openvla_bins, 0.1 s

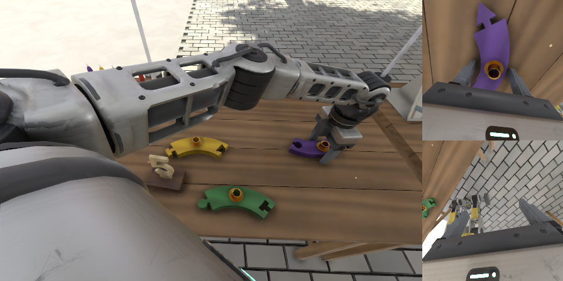R 441 166 86, 0 62 79, 79 48 -38, 110. L 324 24 544, 0 62 79, 7 78 -62, 72. Base. Head 37 52. Camera 457, 0 -62 -78

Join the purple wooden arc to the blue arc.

128 128 128 128 128 128 255 128 128 128 128 128 128 73 128 128 128 128 128
